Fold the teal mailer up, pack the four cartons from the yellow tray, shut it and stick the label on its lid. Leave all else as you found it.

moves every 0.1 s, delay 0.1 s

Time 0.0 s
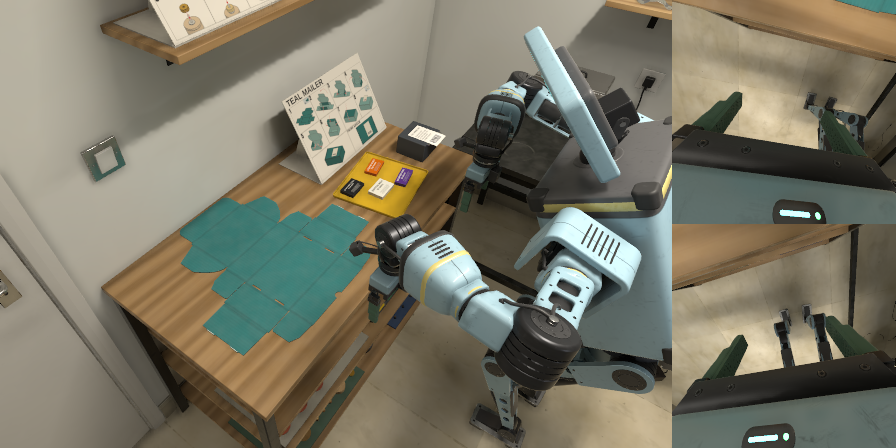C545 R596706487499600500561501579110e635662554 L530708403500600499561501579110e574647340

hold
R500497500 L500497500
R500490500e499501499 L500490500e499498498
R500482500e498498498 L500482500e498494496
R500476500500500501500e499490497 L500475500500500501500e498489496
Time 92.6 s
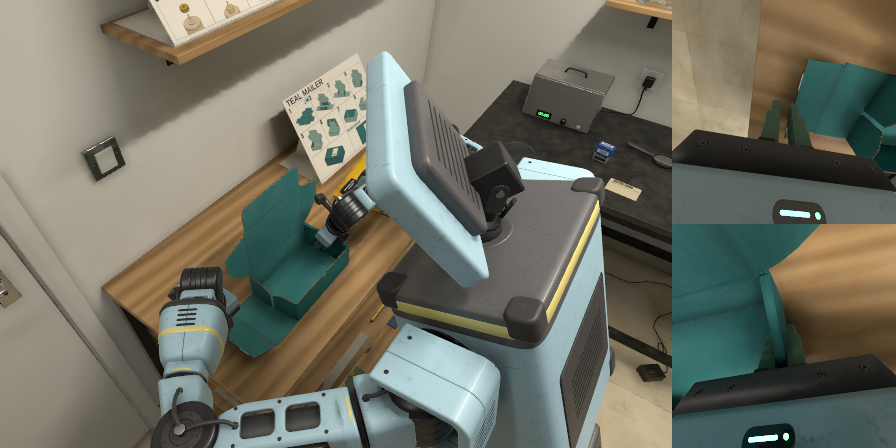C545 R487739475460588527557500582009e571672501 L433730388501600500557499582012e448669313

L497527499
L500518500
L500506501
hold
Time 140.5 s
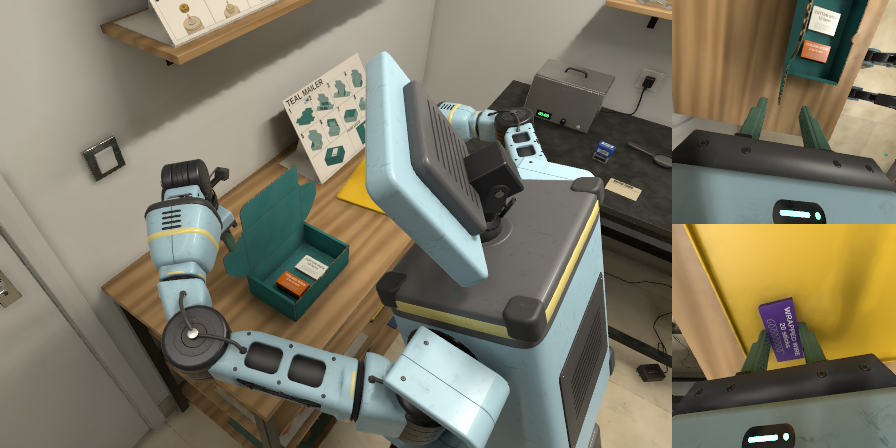C545 R561743553500600500408500539039e619664508 L437683424512598517582500442044e449649342

R495458493500511500500
R487460482500516500500e506485500
R479476470500518500500
R475486464500519500500
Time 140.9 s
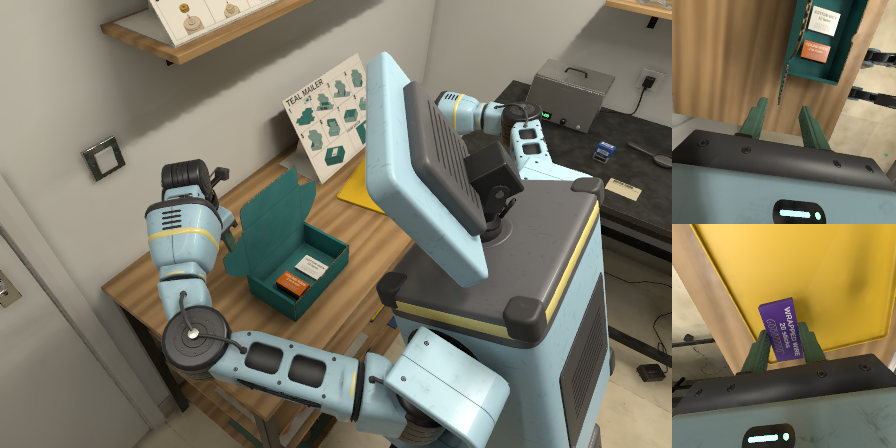C545 R555728546499600500418499558039e621659508 L437683423512598517582500442044e449649342

R474490463500519499500
R473491462500519500500
R473492461500519500500
R473492462500519500500e485495502
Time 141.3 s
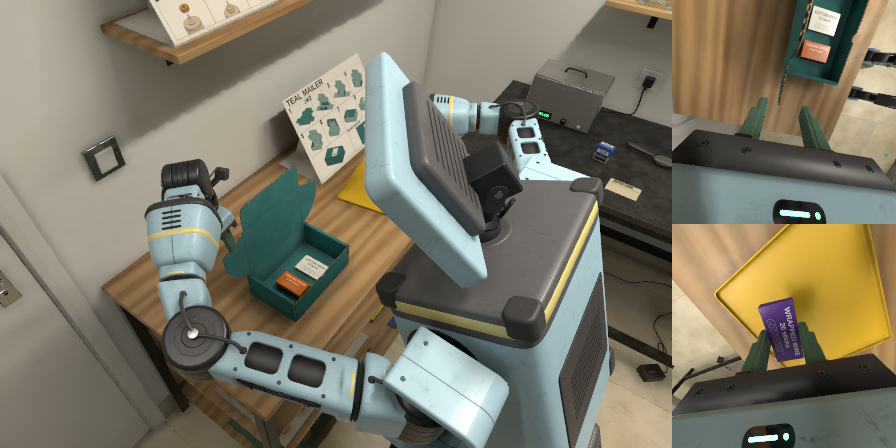C545 R544724529500600501438499579039e618658508 L437683424512598517582500442044e449649343

R473492462500519500500e482494502
R473491462499520500500e479496502
R473492461499520500500e476498502
R473491461500519500500e473497501
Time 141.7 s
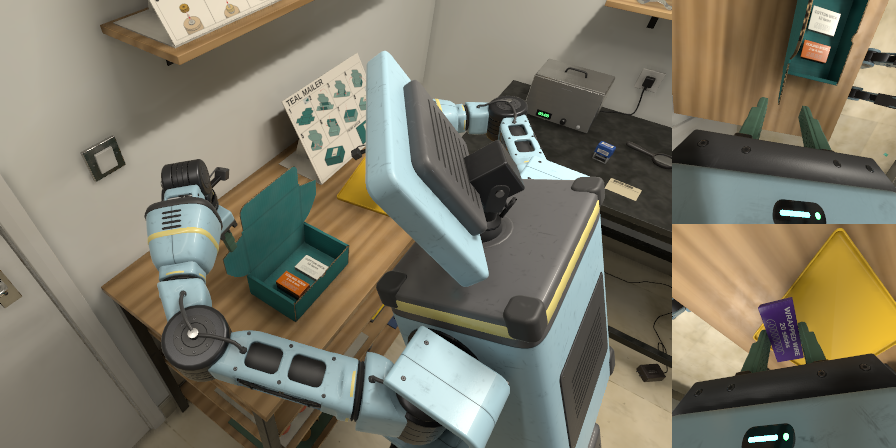C545 R532720512500600500464500593039e609656509 L437683424512598517582500442044e449649342

R473491462500519500500e472497500
R472492462500519500500e470497499
R472494462500519500500e468497498
R470494461500519500500e463497495
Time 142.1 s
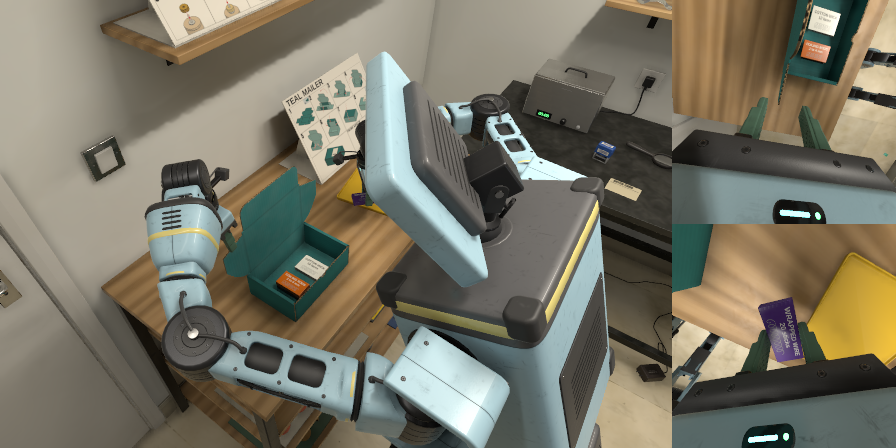C545 R519717496500600500491500600039e595655509 L437683424512598517582500442044e449649343

R469495461500519500500e461498493
R467497461500519500500e458498490
R466501461500519500500e458500488
R464499461500520501500e458499485
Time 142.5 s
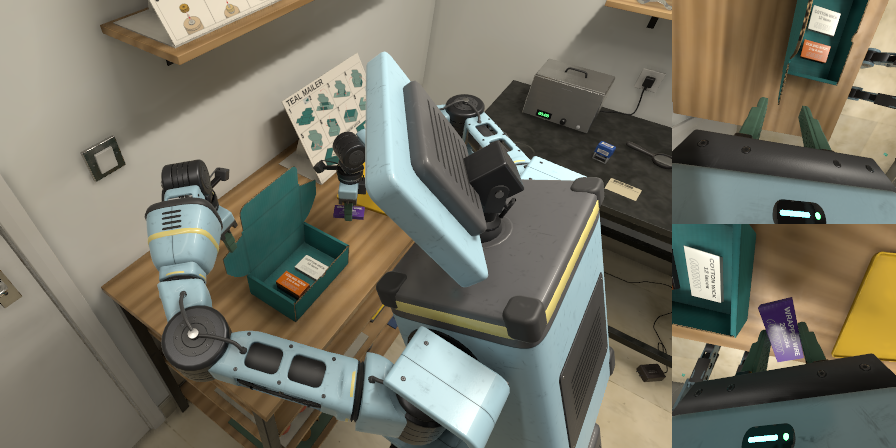C545 R505716479500600500520500598039e577654505 L437683424512598517582500442044e449649342

R465500461500519501500e458500482
R464500461500519500500e457500478
R465502461500519500500
R469512465501517501500
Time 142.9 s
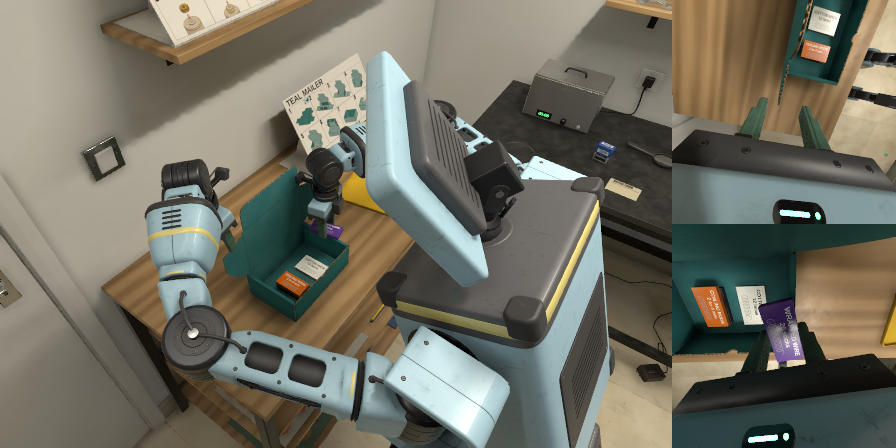C545 R489716461500600500547500588039e558655496 L437683424512598517582500442044e449648342

R476526473501513501500
R487540485500507501500
R496548496e493524493
R500542501e498519497
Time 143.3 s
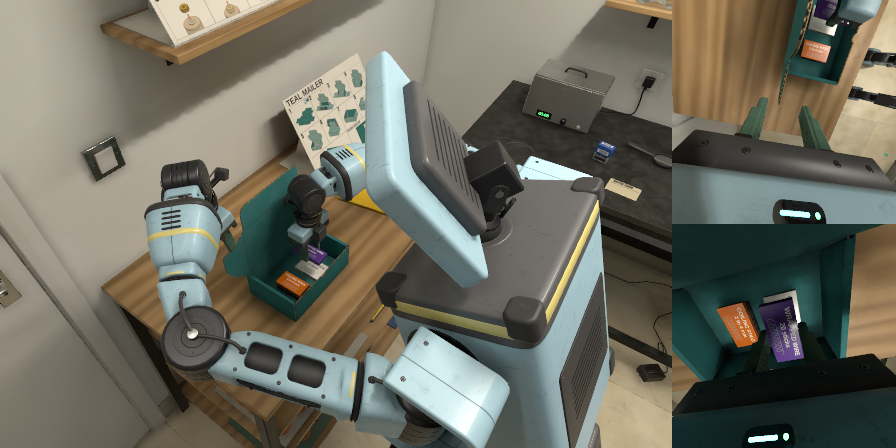C545 R483732454500600500558500581039e550663489 L437683424512598517582500442044e449649342

R501529501
R501514500
R500504500500500500500
hold
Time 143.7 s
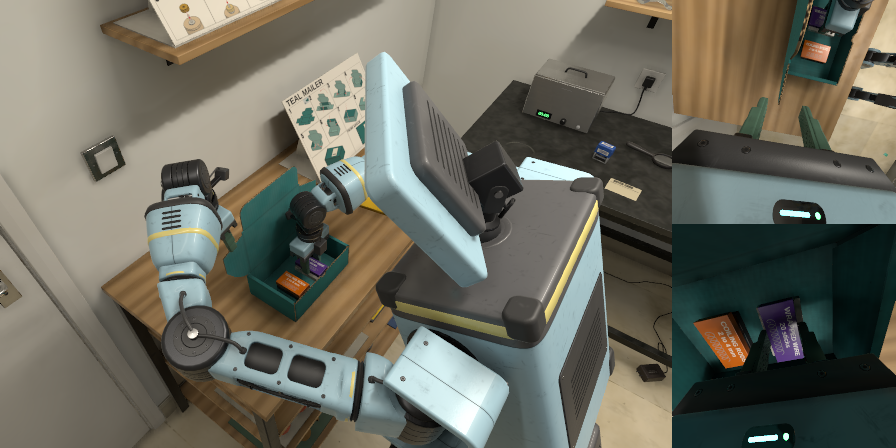C545 R483739454500600500558500582039e550667489 L437683424512598517582500442044e449649342

R500500500
R500500500500500500516
hold
hold
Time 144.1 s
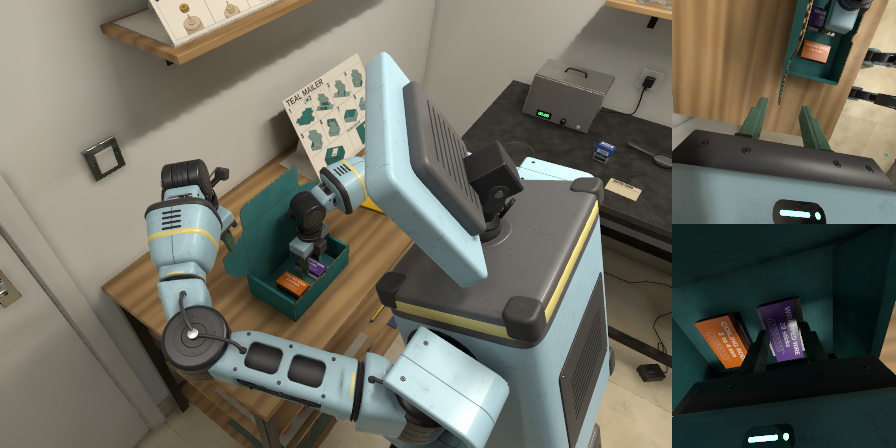C545 R483739454500600500558500581055e550667489 L437683424512598517582500442044e449649342

hold
R500496500
R500477500
R500457501
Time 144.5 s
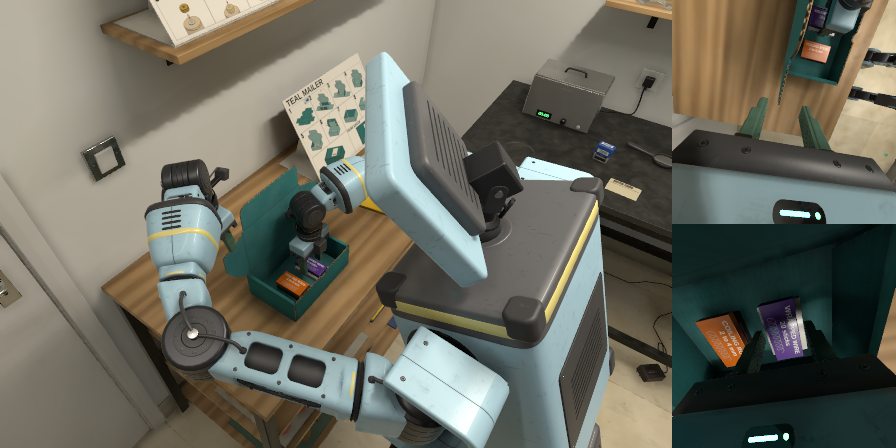C545 R483735454500600500558500581055e550665489 L437683424512598517582500442044e449649342

R501448503500498500500e505471506
R504450506500495500500
R508461512500489501500
R513474518500484502500
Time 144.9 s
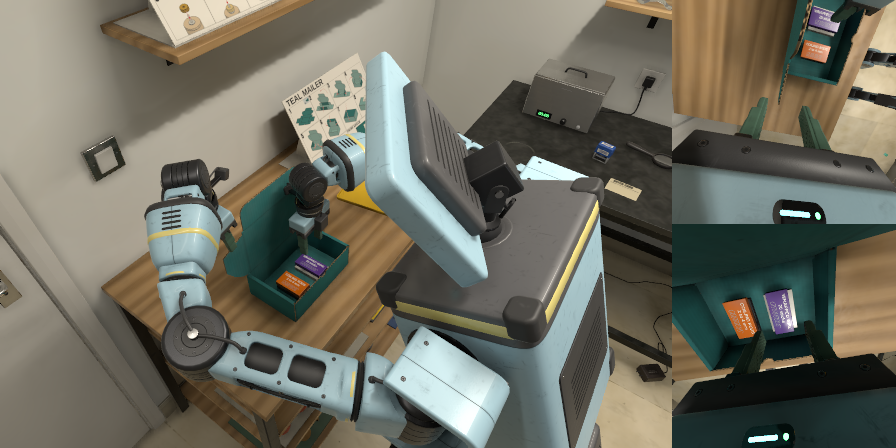C545 R485715457498600500551501586055e554654493 L437683423512598517582500442044e449649342

R515481520500482503500
R515483520501482503500
R514485521501482502500
R515486521500482502500
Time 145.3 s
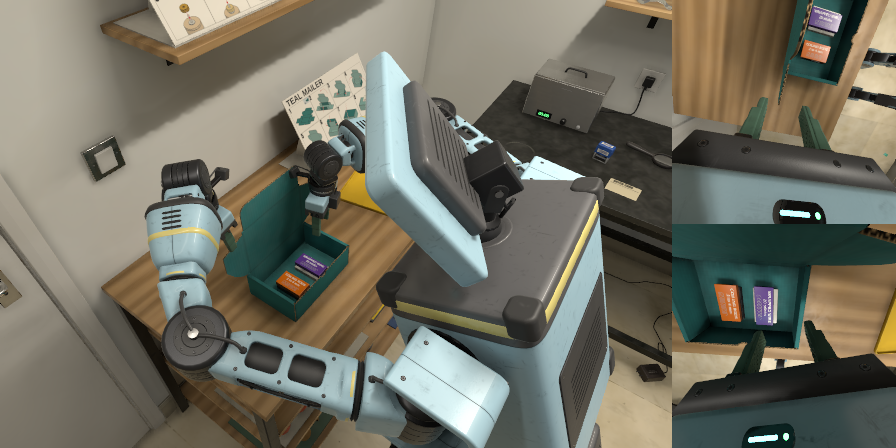C545 R490708465494600501529501596055e562652498 L437683424512598517582500442044e449649342

R515485521500482502500e525492512
R514484520500482503500
R511484519500482503500
R509485517500482502500
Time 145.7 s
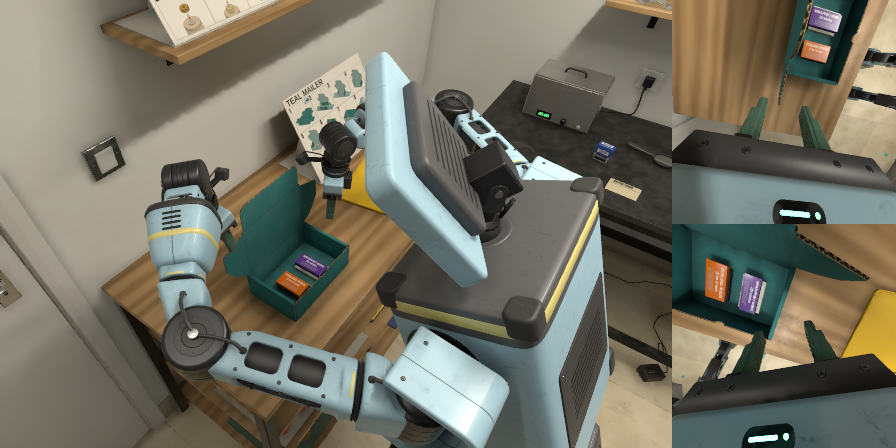C545 R497700474489599499498501600055e575649504 L437683424512598517582500442044e449649342

R506485515500482502500
R502484513499482502500
R499484512499482501500
R497484510499481501500
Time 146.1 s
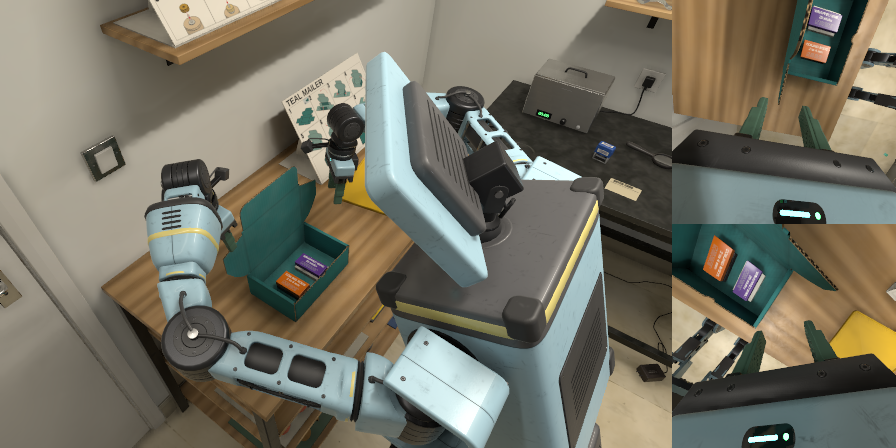C545 R499693480488599495471501596055e579648505 L437683424512598517582500442044e449649342

R495484509499481501500e497492498
R493483508499482501500
R492483508498482501500
R491486508498482501497
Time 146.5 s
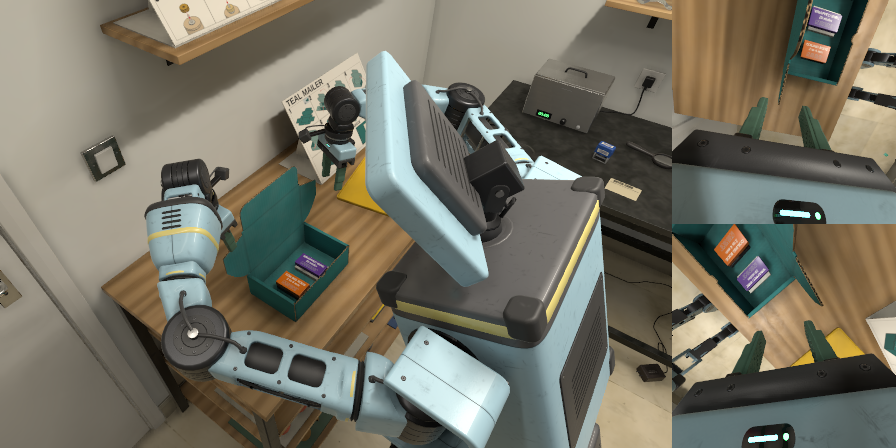C545 R496686484488599489445502584055e577645504 L437683423512598517582500442044e449649342

R488489509499482501500
R483493510499482502497
R476501512499482503500
R471508513499483504497
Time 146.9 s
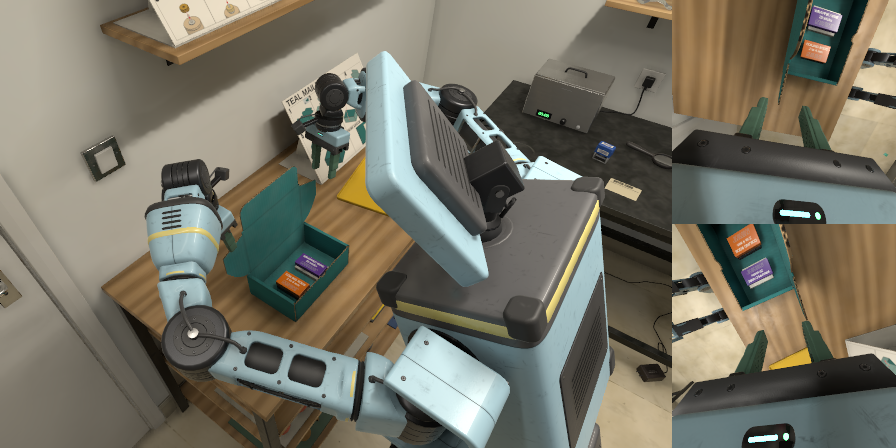C545 R489683489489598484424502566050e570646502 L437683424512598517582500442044e449648342

R480507508500489503500
R492503503
hold
hold
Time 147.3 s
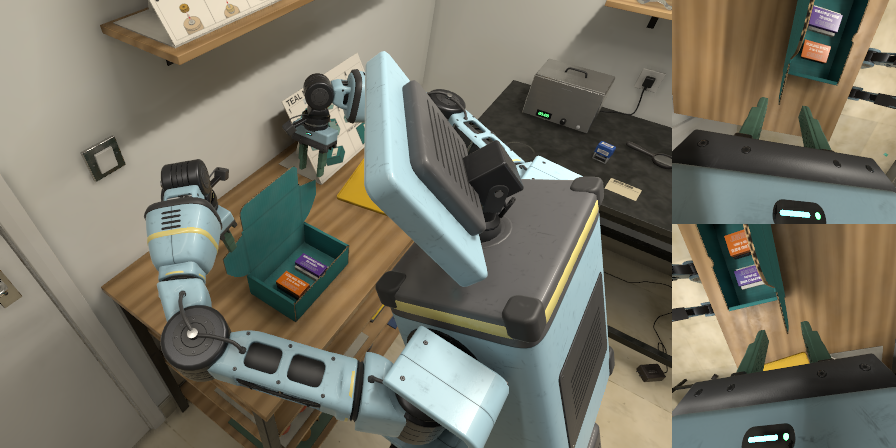C545 R483685491488598483418500558047e566647500 L437683424512598517582500442044e449648342

R498513498 L500517504501500500500
R495526496e498509500 L500533508
R495529495 L502537507
R496521496 L503527506
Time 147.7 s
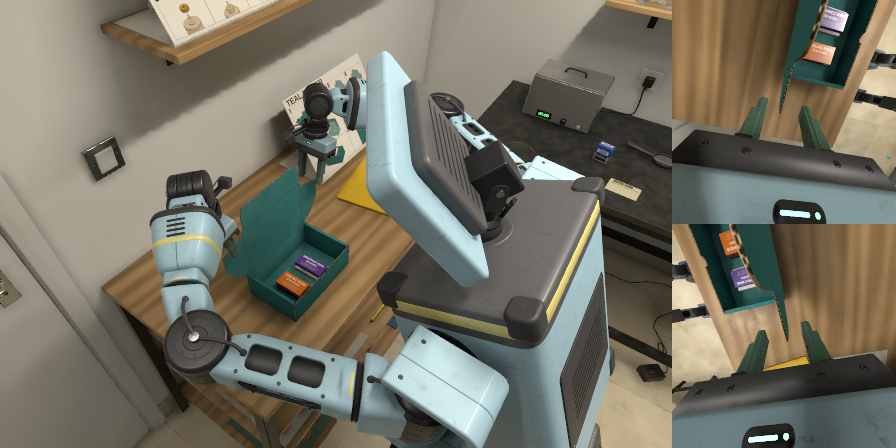C545 R482693490488598483418500558047e565650500 L438694426512598517582500442044e449654343

R499512498 L502516503
R500504499
R500500500
R500500500500500501460 L500500500500500500460
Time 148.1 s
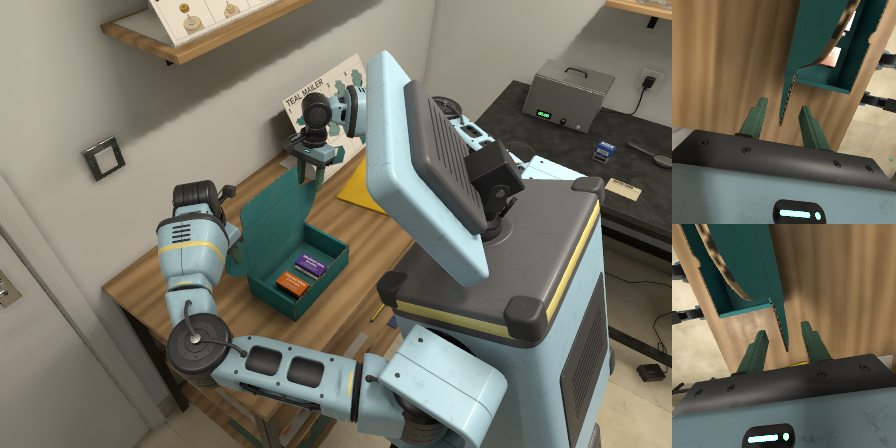C545 R482696489488598483419500558047e565652500 L438698427512598518582500442044e449656343

R500500500500500501460 L500500500500500500460
R500500500500500500460 L500500500500500500460
hold
hold
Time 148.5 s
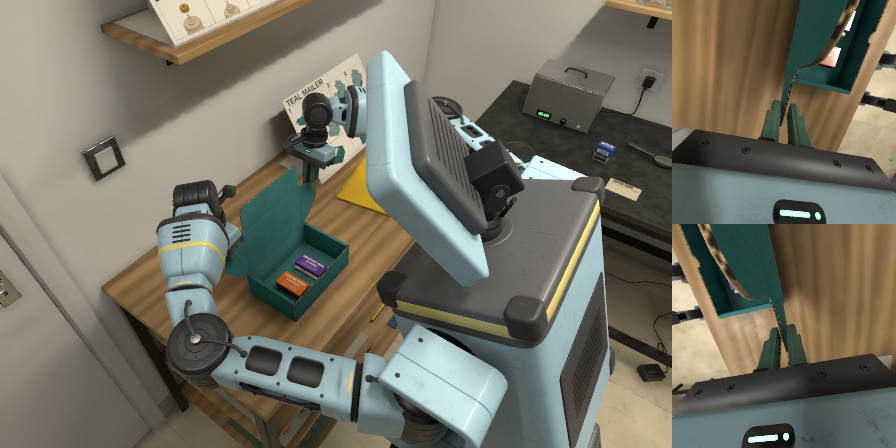C545 R482696489488598483419499558002e565652500 L438698427512598518582500442002e449656343

hold
hold
L500500500
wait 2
R500500500500509500500 L501500500500492501500
R501500499500517500500 L502500499500484500500
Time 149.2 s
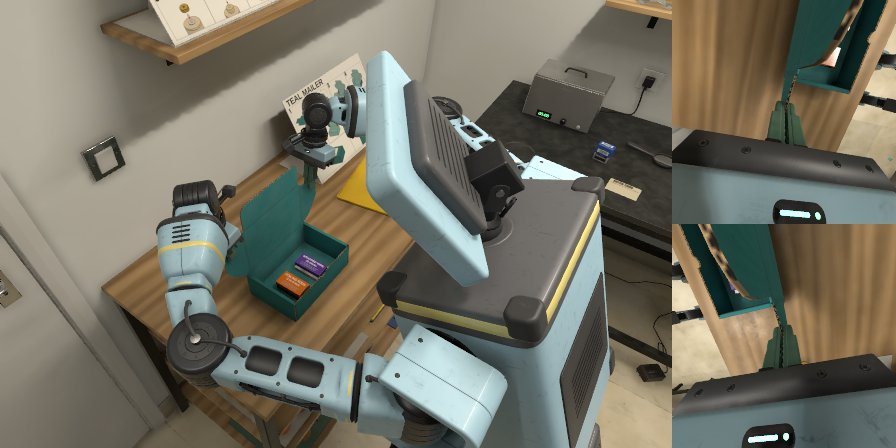C545 R481696489487598484422499562002e566652500 L438698427511598518584500446002e448656343

R502500497500519500500 L503500499500482500500
R501500497500519500500 L502500500500481500500
R500500497500519500500e504495502 L502500501500481500500
R500500497500519500500 L503500502500481500500e499496497
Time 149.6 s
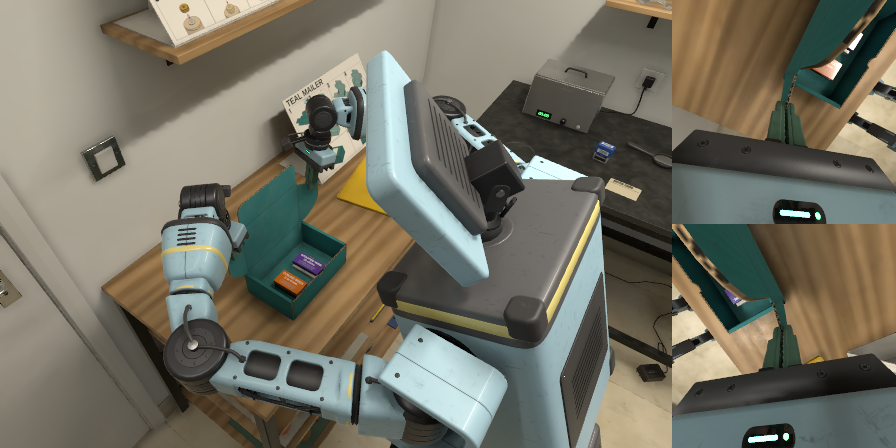C545 R482696488482598488442499582002e568651501 L439698427506598520596500472002e448656341

R500500497500520500500 L504500502500480500500
R499500496500520500500 L503500502500480500500
R498500496500519500500 L503500503500481500500
R497500496500519500500 L503500503500481500500
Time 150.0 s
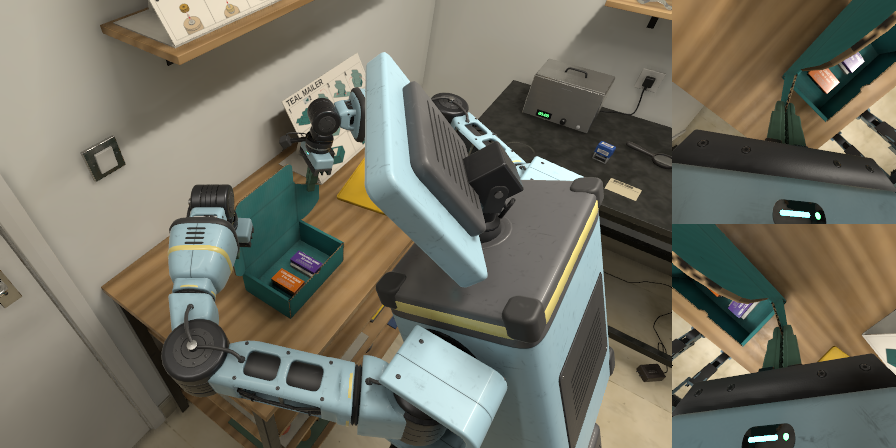C545 R482696486480598494468500595002e569650502 L441698427500598521600500501002e448655340

R497500496500519500500 L503500504500481500500
R497500495500519500500 L503500505500481500500
R496500495500519500500e495494497 L503500506500481500500
R496500495500519500500 L504500506500481500500
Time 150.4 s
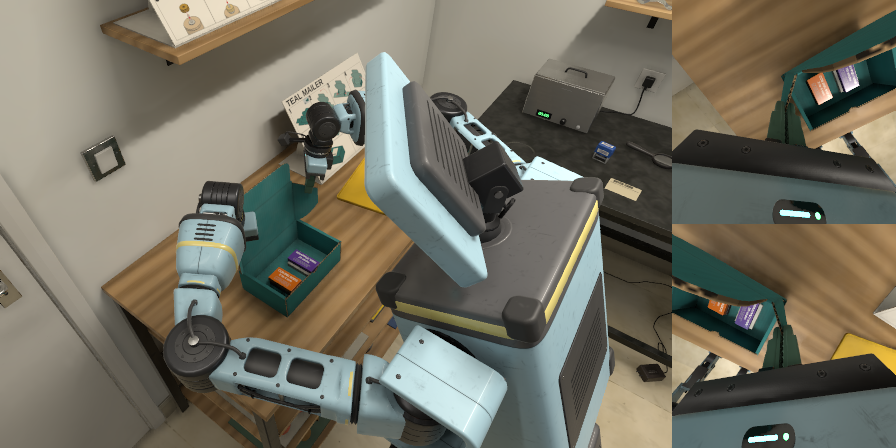C545 R480696485479598499497500600002e567649501 L442698429494598520596500529002e448655342

R495500495500519500500 L503500506500481500500e502495508
R494500495501519500500 L503500507500481499500e503495510
R494500496501519500500 L503500508500481499500e503497510
R493500496500519500500 L503500508500481500500e503497512
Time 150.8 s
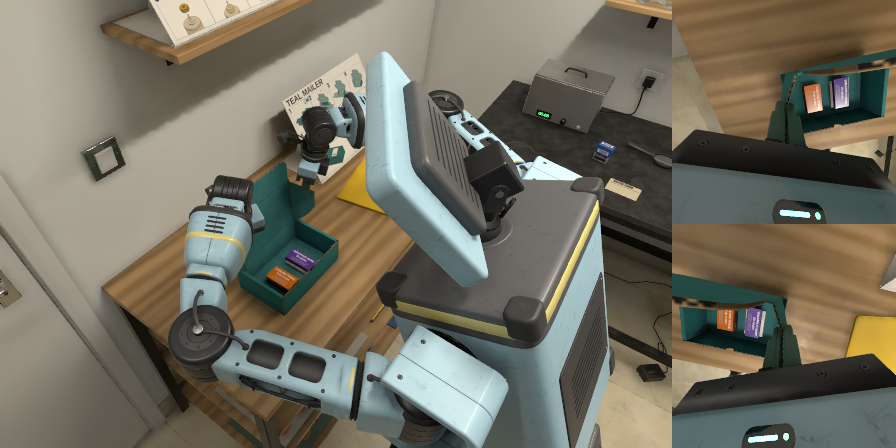C545 R478696483480598506526500597002e564647499 L443697432488598517583500556002e449653346

R493501495500519500500 L502500508500481500500
R493500496501519500500 L502500509501482500500
R494501495502518502500 L503501508502483501500
R496503494503516504500 L505502506504483503500
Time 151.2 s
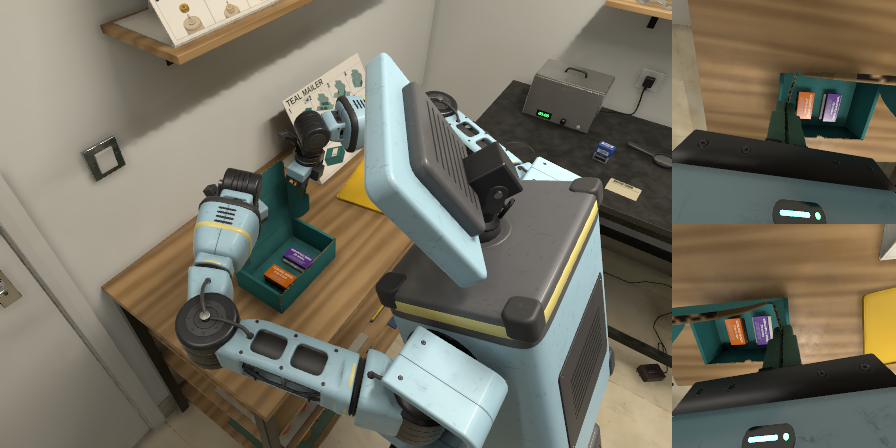C545 R475697481481598512553500585002e560647496 L444698435483597514564500577002e451653351

R500505491505514508500 L508504503506485506500
R504507490507512511500 L511506500508488509500
R508509490509508513500e512499507 L513508497510492511500
R510511490510505515500e512502507 L514510494511496513500
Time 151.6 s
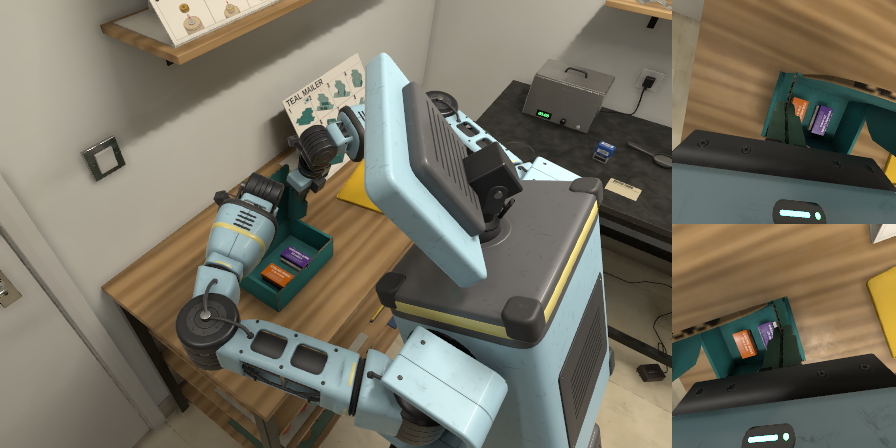C545 R477699477470592525567502574002e563647498 L448700435466592520548498588002e450654349

R511513490511502515500e513505508 L514512493511498514500
R512515491511500515500e510509506 L514513492511500515500
R512517491511499515500e509512506 L514514492511501515500
R512518491512499515500 L513515493511501515500
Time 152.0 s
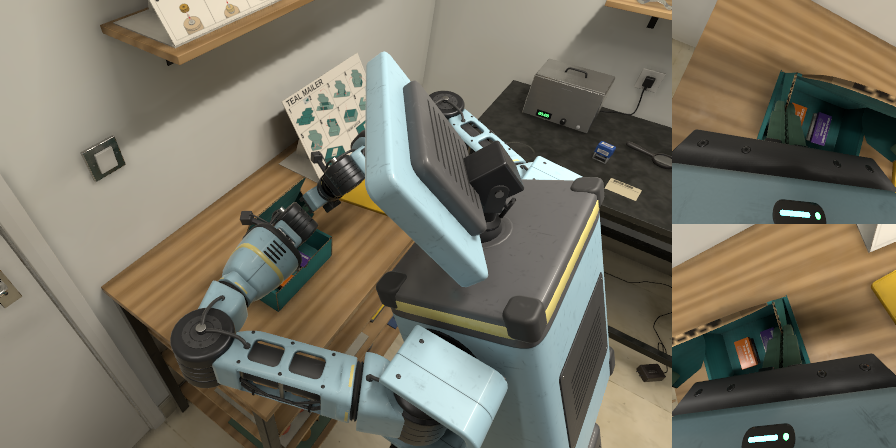C545 R481704473450577539568507573002e568650501 L453706431446577534546494588002e449658344

R511519492512500515500 L512516494511501515500
R509519494512500515500 L511517494511502515500
R507520495512499515500 L510518496510502515500e502519504
R506521495512499515500e493525496 L509518497511501515500e504519507
